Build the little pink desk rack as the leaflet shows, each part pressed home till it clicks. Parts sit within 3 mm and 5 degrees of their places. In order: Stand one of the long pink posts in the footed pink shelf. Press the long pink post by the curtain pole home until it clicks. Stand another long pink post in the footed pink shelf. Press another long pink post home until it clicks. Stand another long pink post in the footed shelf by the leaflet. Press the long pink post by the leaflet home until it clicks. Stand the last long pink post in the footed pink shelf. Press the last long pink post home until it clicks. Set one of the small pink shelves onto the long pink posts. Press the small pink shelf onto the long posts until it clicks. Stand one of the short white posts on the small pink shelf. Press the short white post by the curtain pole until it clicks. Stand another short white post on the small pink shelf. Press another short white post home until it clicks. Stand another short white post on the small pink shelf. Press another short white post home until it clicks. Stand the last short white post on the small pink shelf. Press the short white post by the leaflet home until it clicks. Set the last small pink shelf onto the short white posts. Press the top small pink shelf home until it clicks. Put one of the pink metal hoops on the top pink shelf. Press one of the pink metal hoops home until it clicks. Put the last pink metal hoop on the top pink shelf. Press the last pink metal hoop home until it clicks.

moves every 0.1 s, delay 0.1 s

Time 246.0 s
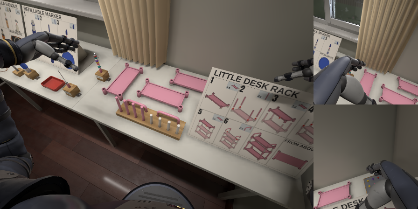C554 R594570323453568557581507558096t515488623i521606624m504606625r487607622l472604602e610608249 L434569343572564527526511404096t515512623i521394624m504394625r487393622l472396602e395612269

hold
R495500501500499500500e503499498
R486500502501497500500e506496495
R475501504502495501500e509493494
R465502506502492501500e508493498
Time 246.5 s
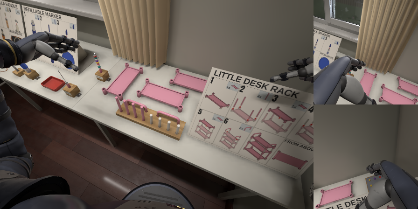C554 R590570324452567556579506561096t515488623i521606624m504606625r487607622l472604602e611608248 L434569343572564527526511404096t515512623i521394624m504394625r487393622l472396602e395612269

R458502508502491501500e498498508
R455501509503490501500e489503516
R452503509503489502500
R449502509503489502500
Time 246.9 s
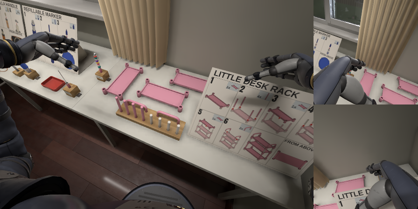C554 R569571328442564550569505573096t515488623i521606624m504606625r487607622l472604602e609607253 L434569343572564527526511404096t515512623i521394624m504394625r487393622l472396602e394612269

R448502509503489502500
R450502510504489501500
R451502510504489501500
R450502509503489502500
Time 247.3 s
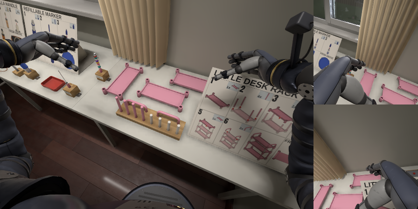C554 R549572331434561544557503582096t515488623i521606624m504606625r487607622l472604602e602609260 L435569343572564527526511404096t515512623i521394624m504394625r487393622l472396602e395612269

R453503508503490502500
R459502508503491501500
R468501506502493501500
R477501504501495501500
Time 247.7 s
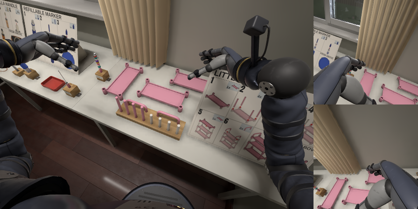C554 R528572335427558536544500590096t515488623i521606624m504606625r487607622l472604602e590611268 L435569343572564527526511404096t515512623i521394624m504394625r487393622l472396602e395612269

R487501502501497501500
R495500501
hold
hold
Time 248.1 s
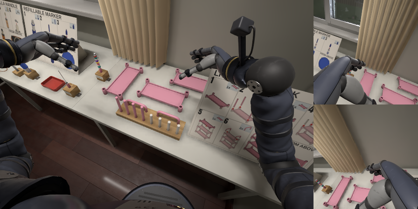C554 R525573335426557534542500591096t515488623i521606624m504606625r487607622l472604602e588612269 L434569343572564527526511404096t515512623i521394624m504394625r487393622l472396602e395612269

hold
R501499500 L500499500
R501495500e502494500 L500495500e500495500
R500491500e502489500 L500490500e500490500
R500486499e501485499 L500486499e500486499
R500482499e500482499 L500482499e500483499
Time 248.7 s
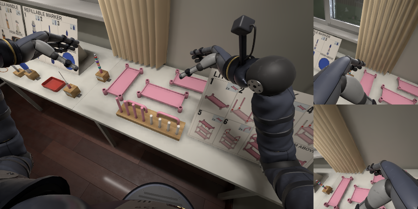C554 R525572335426557534542500591096t515488623i521606624m504606625r487607622l472604602e589611269 L434568343572564527526511404096t515512623i521394624m504394625r487393622l472396602e394612269

R500478500e500478501 L500478500e500479500
R500475500e500476503 L500475500e499476503
R500474500e499476504 L500475500e498476503
R500476500e499477503 L500476500e498477502
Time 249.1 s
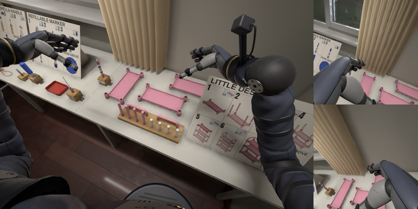C554 R525571335426557534542500591096t515488623i521606624m504606625r487607622l472604602e588609270 L434567343572564527526511404096t515512623i521394624m504394625r487393622l472396602e394610270

R500478500e500479501 L500478500e499478501
R500481500e500480499 L500480500e500480499
R501480500e500480499 L500480500e501480499
R501479500e500479500 L500479499e500479500
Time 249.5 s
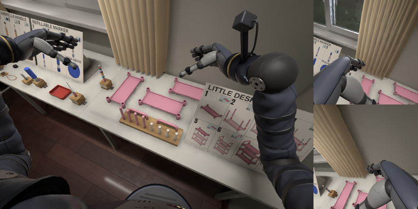C554 R525571335426557534542500591096t515488623i521606624m504606625r487607622l472604602e588610270 L434567343572564527526511404096t515512623i521394624m504394625r487393622l472396602e394610270

R500480499e500480500 L500479499e500480500
R499481499e500481499 L500480500e500481500
R500480500e500480500 L500479500e500480500
R500479500e500479500 L501480500e500480500
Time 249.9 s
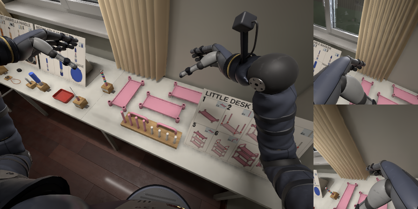C554 R525571335426557534542500591096t515488623i521606624m504606625r487607622l472604602e588610270 L434567343572564527526511404096t515512623i521394624m504394625r487393622l472396602e394610270

R500480500e500480499 L501481500e501480499
R500480500e500479499 L500480500e501480499
R500479500e500479500 L500478500e500478500
R500478500e500478501 L500478500e499478501
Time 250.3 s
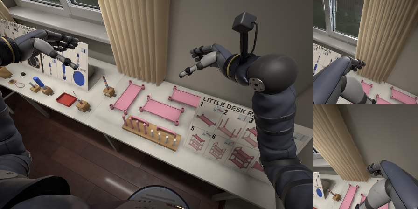C554 R525571335426557534542500591096t515488623i521606624m504606625r487607622l472604602e588609270 L434567343572564527526511404096t515512623i521394624m504394625r487393622l472396602e394609270

R500480500e500480500 L500480500e500480500
R501480500e500480500 L500480500e501481500
R501480500e500480499 L500480500e501480499
R500479499e500479499 L500479499e500479499
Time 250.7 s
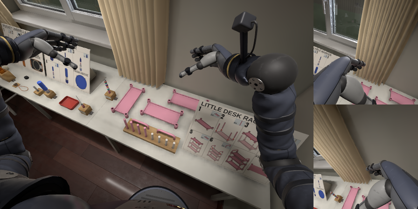C554 R525571335426557534542500591096t515488623i521606624m504606625r487607622l472604602e589610270 L435567343572564527526511404096t515512623i521394624m504394625r487393622l472396602e394611270

R500478499e500479500 L500478499e500479500
R500478500e500479501 L500478500e500479501
R500480500e500479500 L500480500e500480500
R500481500e500480499 L500481500e500480499
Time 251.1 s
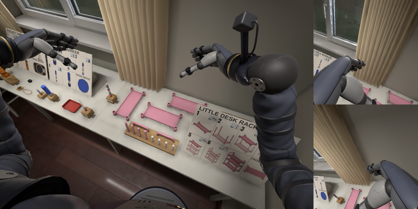C554 R525571335426557534542500591096t515488623i521606624m504606625r487607622l472604602e589609270 L434567343572564527526511404096t515512623i521394624m504394625r487393622l472396602e394609270

R500482500e500481498 L500482500e501482498
R500486500e501484495 L500486500e503484496
R500491500e501489496 L500491500e502490497
Re500495499 L501495500e501495499
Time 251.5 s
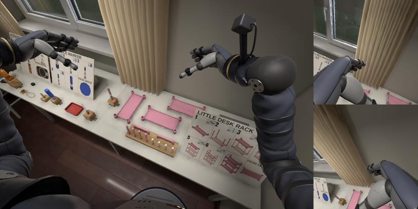C554 R525572335426557534542500591096t515488623i521606624m504606625r487607622l472604602e589611269 L434568343572564527526511404096t515512623i521394624m504394625r487393622l472396602e394611269

L501498500
R500499500
hold
hold
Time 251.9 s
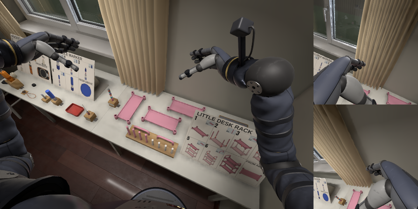C554 R525573335426557534542500591096t515488623i521606624m504606625r487607622l472604602e589612269 L435569343572564527526511404096t515512623i521394624m504394625r487393622l472396602e395612269

hold
B505500500
B517500500
B532500500
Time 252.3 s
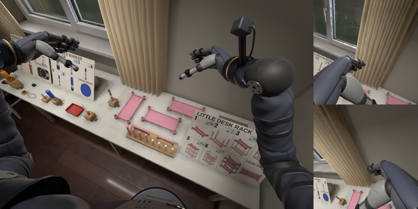C554 R525572335426557535542500591096t515488623i521606624m504606625r487607622l472604602e589612271 L435568343572564527526511404096t515512623i521394624m504394625r487393622l472396602e395612272

B545500500
B554500500
L501502505 B558500499
B556500499
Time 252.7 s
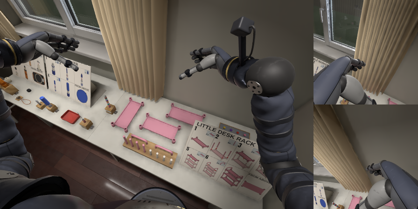C554 R525573335426557534542500591096t515488623i521606624m504606625r487607622l472604602e589611271 L435569343572564527526511404096t515512623i521394624m504394625r487393622l472396602e395612272

B550500500
B540500500
B527500500
hold
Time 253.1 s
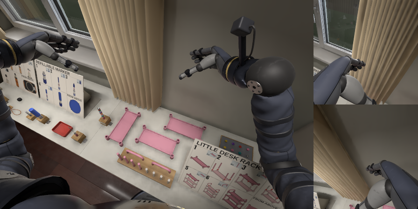C554 R525573335425557534542500591096t515488623i521606624m504606625r487607622l472604602e588611268 L434569342572564527526511404096t515512623i521394624m504394625r487393622l472396602e394612268

hold
hold
hold
hold
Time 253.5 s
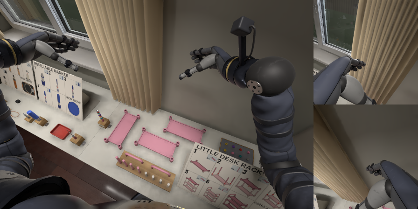C554 R525572335426557534542500591096t515488623i521606624m504606625r487607622l472604602e589612270 L435568343572564527526511404096t515512623i521394624m504394625r487393622l472396602e395612270

hold
hold
hold
hold
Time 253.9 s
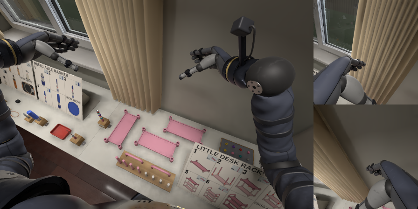C554 R525573335426557534542500591096t515488623i521606624m504606625r487607622l472604602e589611268 L435569343572564527526511404096t515512623i521394624m504394625r487393622l472396602e394612269

hold
Ri501500500r500492501l500499501
Ri502500500m501500500r500462496l502480507
Ri502500500m502500500r502437471l505448498
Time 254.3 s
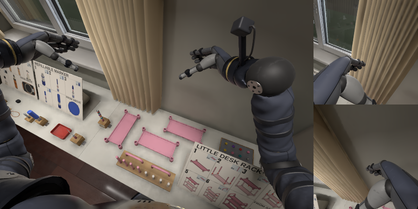C554 R525573335426557534542500591096t515488623i521606624m504606625r487605622l472604602e589611269 L435568343572564527526511404096t515512623i521394624m504394625r487393622l472396602e395612269

Rm502500500r502447450l507438471
Rr502474451l505459452
Rr501495473l502487464
Rl500501485
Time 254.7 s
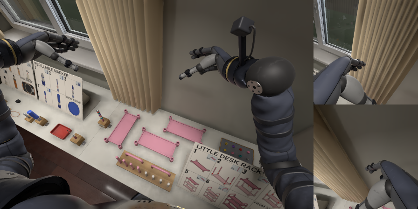C554 R525573335426557534542500591096t515488623i523606624m506606625r489540571l479538570e589611269 L435568343572564527526511404096t515512623i521394624m504394625r487393622l472396602e395612269

Rl501500498
R498504498t500508501i501489501m500492500r500500498l501500496
R495512493500499499500t500512501i501485501m500488500
R492522488499497498500t500512501i500487500m500488500l500500497
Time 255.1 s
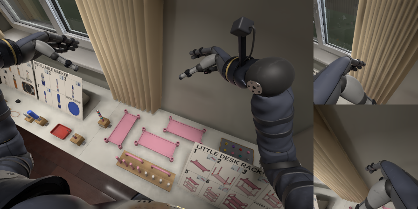C554 R524574335426557534542500591093t515492624i524599626m506602625r490540566l479539561e589613267 L435569343572564527526511404096t515512623i521394624m504394625r487393622l472396602e395612269

R488530484499496497500t500512500i500489500m500488500
R485537482499495496500t500513500i500488500m500488500
R484542479499495495500t500513500i500487500m500488500
R483544478499495495500t500512500i500488500m500488500
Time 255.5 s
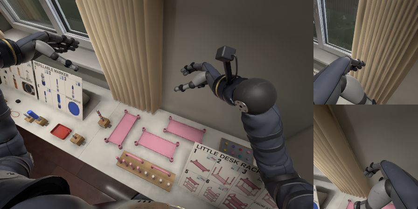C554 R519588328427562529536499593061t515508624i524582625m506586625r490540566l479539560e589620256 L435569343572564527526511404096t515512623i521394624m504394625r487393622l472396602e394612269

R482544477499495495500t500511500i500488500m500488500
R482544477499494496500t500510500i500490500m500488500
R482545477499494496500t500509500i500495500m500490500e503509467
R482545478499495495500t500503500i500497500m500495500e503508470
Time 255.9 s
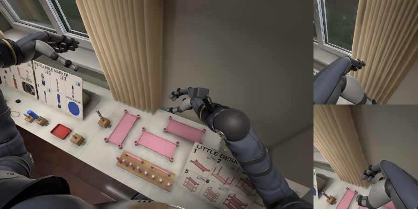C554 R511607318429567522528498596033t515521624i524568625m506571625r490540566l479539560e589626241 L435568343572564527526511404096t515512623i521394624m504394625r487393622l472396602e395612269

R482545478499495495500t500503500m500497500
R482545477499494496500t500501500
R482545477499494496500t500506499i499496499m500496499r500501499l500500499
R482544477499495495500t500502500i500499500m500499500r500501500l501500500
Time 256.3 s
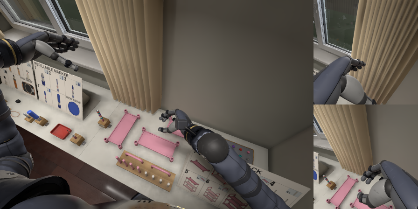C554 R503627307432572515520498598027t515525624i524566625m506567625r490540566l479539560e589628229 L435568343572564527526511404096t515512623i521394624m504394625r487393622l472396602e395612269

R482544478499495495500i500501500e496503480
R482544478499495496500r500500501
R483545478499495496500i500501500
R482545477499494495500
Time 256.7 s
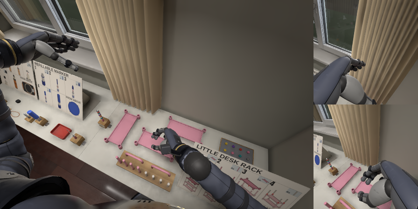C554 R496644299436576510513498599024t515527624i524566625m506566625r490540566l479539560e587630222 L435569343572564527526511404096t515512623i521394624m504394625r487393622l472396602e395612269

R482544477499494495500
R483541479499495496500e491503490
R485536482499496497500e492503493
R489529485499497497500
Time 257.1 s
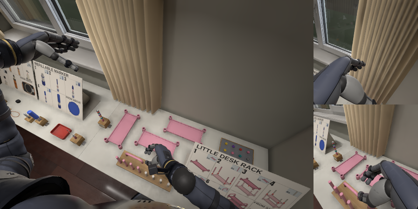C554 R488665288441581503504499600024t515527624i524566625m506566625r490540566l479539560e582631215 L435569343572564527526511404096t515512623i521394624m504394625r487393622l472396602e395612269

R491522488499497498500
R494514493500498498500
R498506497
hold
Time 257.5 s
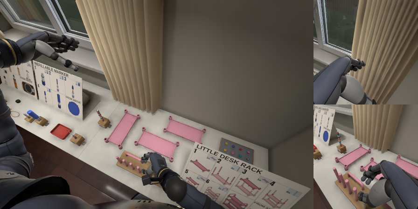C554 R485674284444583501501499600024t515527624i524566625m506566625r490540566l479539560e579632213 L435568343572564527526511404096t515512623i521394624m504394625r487393622l472396602e395612269

hold
hold
hold
R497508501
R493516501499500500500
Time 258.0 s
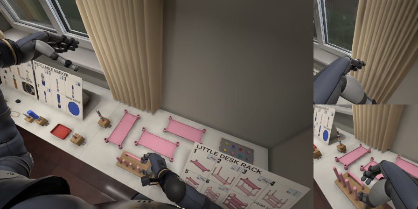C554 R484675284444583501501499600024t515527624i524566625m506566625r490540566l479539560e578632213 L435568343572564527526511404096t515512623i521394624m504394625r487393622l472396602e394612269

R489518501
R489518501
R489516500
R491513500
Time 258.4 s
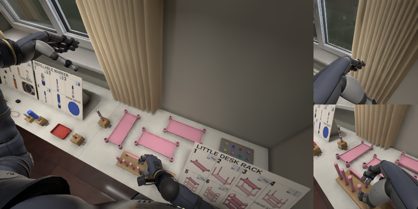C554 R480682284444583500501501600024t515527624i524566625m506566625r490540566l479539560e574633214 L435568343572564527526511404096t515512623i521394624m504394625r487393622l472396602e395612269

R495507500
R499503500
hold
Rt500505500i500496500m500496500
